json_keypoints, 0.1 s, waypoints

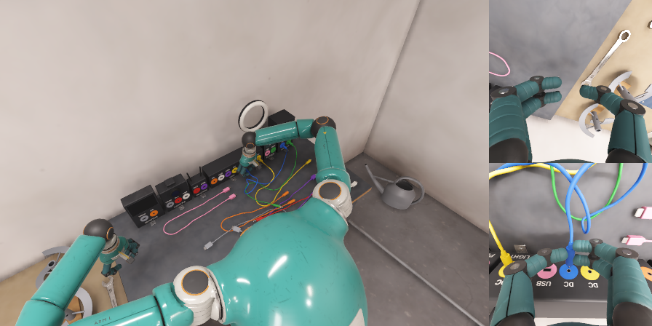R 539 -224 49, 14 2 -99, -12 99 0, 5, tips 0 -12 129, 12 10 131, -12 10 131. L 378 396 146, 11 6 -99, -42 91 1, 24, tips 0 21 130, 12 -20 131, -12 -20 131. Base. Camera -185 217 994, 60 -35 -72, -56 -83 -6
{"right": {"points": [522.2, -226.5, 168.1, 540.3, -236.6, 49.2, 537.2, -212.0, 49.2], "thumb": [0.0, -11.8, 129.5], "index": [11.5, 10.3, 130.5], "middle": [-11.5, 9.8, 131.0]}, "left": {"points": [365.3, 388.6, 265.3, 369.0, 415.6, 146.3, 387.3, 375.6, 146.0], "thumb": [0.0, 21.2, 129.8], "index": [11.5, -19.8, 130.7], "middle": [-11.5, -19.8, 130.7]}, "base": [0.0, 0.0, 0.000]}

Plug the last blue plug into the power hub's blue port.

{"right": {"points": [536.3, -227.2, 160.1, 554.2, -234.5, 41.2, 551.5, -214.7, 41.3], "thumb": [0.0, 2.9, 119.8], "index": [11.5, -1.3, 123.8], "middle": [-11.5, -3.2, 123.3]}, "left": {"points": [365.7, 388.7, 265.2, 369.4, 416.0, 146.3, 387.9, 375.4, 146.0], "thumb": [0.0, 21.2, 129.9], "index": [11.5, -20.1, 130.8], "middle": [-11.5, -20.1, 130.8]}, "base": [0.6, 0.3, 0.000]}
